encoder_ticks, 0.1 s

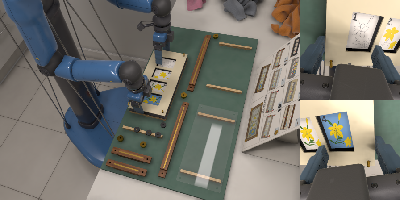R joints 0 -12 116 12 -104 3, 360 -172 63, 0 20 -98, 0 -98 -20, 86. L joints -20 -9 113 11 -100 23, 361 68 63, 0 -20 -98, 0 -98 20, 86. Torso joints 741. Base. Camera 725 -796 1074, -28 51 -82, 94 33 -11
2049,1915,3362,2182,869,2078,86,1816,1949,3332,2169,912,2304,86,741,0,0,2048

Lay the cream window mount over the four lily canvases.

2050,1914,3341,2188,889,2074,85,1816,1946,3312,2175,937,2300,85,741,0,0,2048
